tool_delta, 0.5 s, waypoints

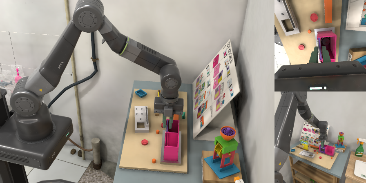R 124 986 1148, 0 100 0, 99 0 -11, 12. Base. Camera 1090, 0 58 81, 100 0 0

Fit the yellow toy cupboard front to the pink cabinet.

R557486447500499500508 B499501500
